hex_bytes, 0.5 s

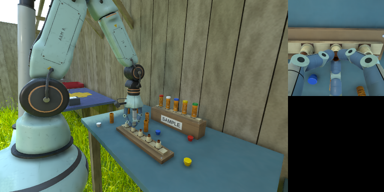R -46 280 601, 0 100 -1, -19 1 98, 7, tips 0 -12 146, 10 5 147, -10 5 146. Base. Camera 346, 1 22 97, 100 -2 0

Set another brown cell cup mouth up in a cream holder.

7FF803801800800800EAF8007A481886184181E79B83281F800800800
